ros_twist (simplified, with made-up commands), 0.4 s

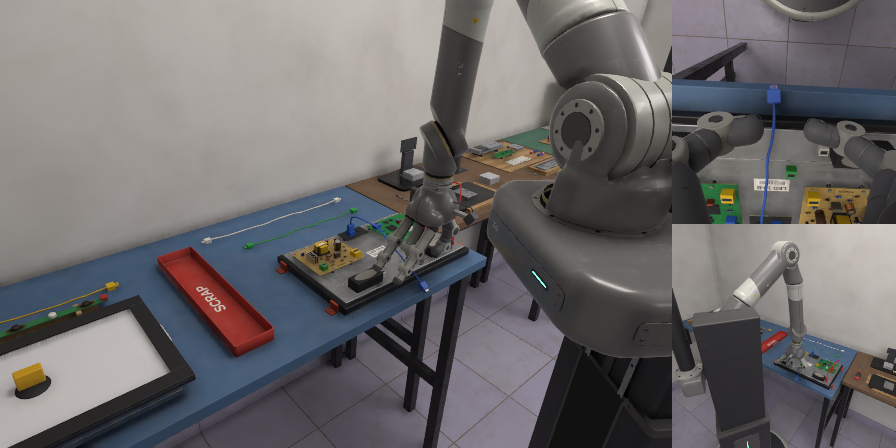R 141 -372 896, 0 0 -100, 83 56 0, 33, tips 0 -29 158, 30 125 157, 0 27 160, -30 125 157. Base. Camera 436 501 1447, -9 -88 -46, -100 9 3

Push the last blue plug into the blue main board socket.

twist: {linear: {x: -0.017, y: -0.011, z: -0.060}, angular: {x: -0.26, y: -0.30, z: 0.14}}
gripper: {position: 0.033}
thumb: {thumb_x: 0.000, thumb_y: 0.000, thumb_z: 0.000}
index: {index_x: 0.000, index_y: 0.000, index_z: 0.000}
middle: {middle_x: 0.000, middle_y: 0.000, middle_z: 0.000}
ring: {ring_x: 0.000, ring_y: 0.000, ring_z: 0.000}
cmd_vel: {linear: {x: 0.000, y: 0.000}, angular: {z: 0.000}}
